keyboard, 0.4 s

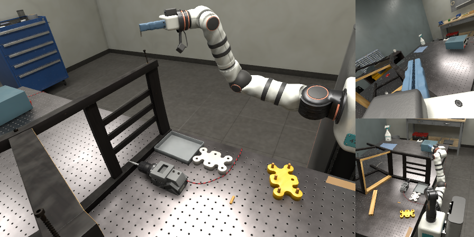R -131 179 807, -96 0 -27, -26 13 96, 3. Camera 627, -5 56 82, 100 10 0

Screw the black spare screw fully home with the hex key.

> f36 x2
